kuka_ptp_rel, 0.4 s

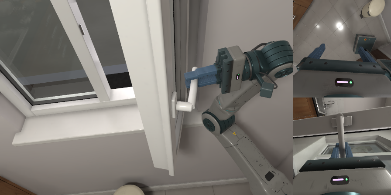R joints 112 12 88 64 -108 -73, 472 -176 1567, 66 75 -9, 8 5 100, 17. L joints -2 136 72 134 -101 -13, 439 620 1239, 0 0 -100, 0 -100 0, 110. Torso joints 573. Camera 271 132 1969, 49 -39 -78, -74 -66 -13

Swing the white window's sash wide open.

R: PTP_REL {A1 -0.91, A2 2.04, A3 0.70, A4 5.16, A5 0.94, A6 0.56}
R: GRIP(56.7)
L: PTP_REL {A1 -0.24, A2 0.09, A3 -0.17, A4 0.11, A5 0.05, A6 -0.09}
